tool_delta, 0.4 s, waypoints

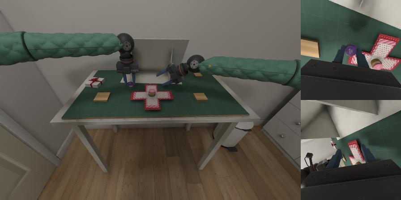R 67 342 612, -77 58 26, 55 82 -18, 60. L -118 340 569, 0 100 0, 100 0 3, 35. Base. Head -1 39. Camera 413, 0 64 77, 100 0 0

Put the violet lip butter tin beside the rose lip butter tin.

R501501500 L465578479500500500495 B500500500
